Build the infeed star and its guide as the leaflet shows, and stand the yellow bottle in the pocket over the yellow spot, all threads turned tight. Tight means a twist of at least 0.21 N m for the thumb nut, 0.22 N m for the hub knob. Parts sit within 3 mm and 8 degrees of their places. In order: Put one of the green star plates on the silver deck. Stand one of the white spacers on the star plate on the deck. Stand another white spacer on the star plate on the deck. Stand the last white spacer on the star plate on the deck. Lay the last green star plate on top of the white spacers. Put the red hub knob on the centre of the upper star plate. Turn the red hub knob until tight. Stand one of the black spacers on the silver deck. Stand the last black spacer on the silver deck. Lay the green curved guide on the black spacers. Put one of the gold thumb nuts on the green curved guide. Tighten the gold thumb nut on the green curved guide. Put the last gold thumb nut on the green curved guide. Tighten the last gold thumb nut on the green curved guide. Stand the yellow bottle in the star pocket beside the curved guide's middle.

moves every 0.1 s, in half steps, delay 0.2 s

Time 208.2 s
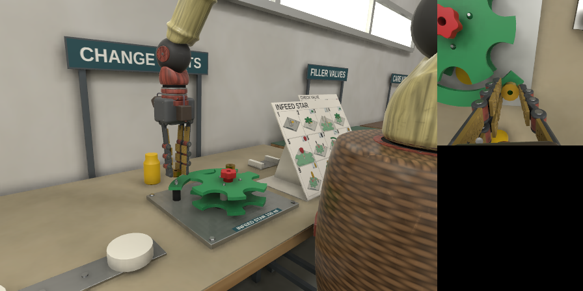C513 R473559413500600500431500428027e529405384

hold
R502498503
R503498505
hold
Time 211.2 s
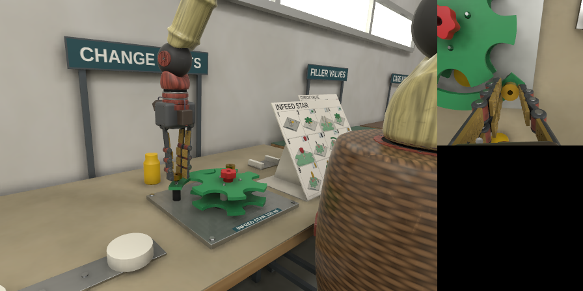C513 R473561413499600500431500428027e528406384

R500498500
R501498497
R502498496
R506498499
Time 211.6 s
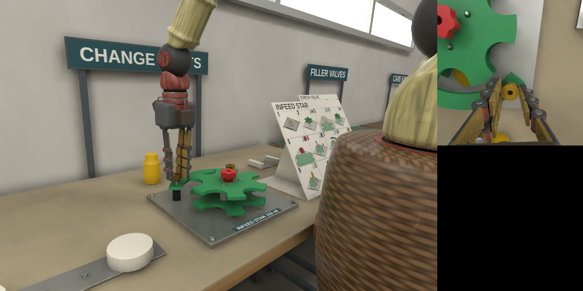C513 R473562413499600500431500428027e528406384

hold
R506500501
R503502501
R503504501
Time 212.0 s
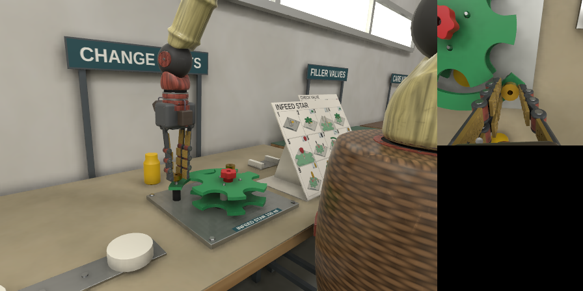C513 R473562412499600501431500428027e528406384

R503502501
R503502501
hold
hold
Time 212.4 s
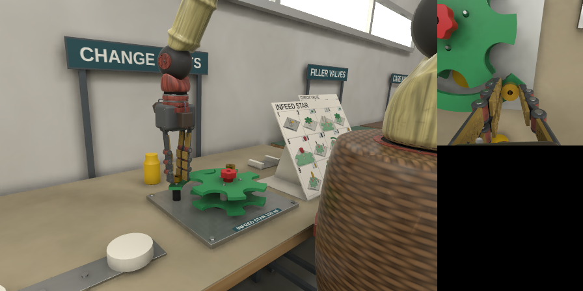C513 R473563412499600500431500428027e528407384

R504500500500546500500
R504498500500592500500
R504498500500614500500
R504498500500616500500
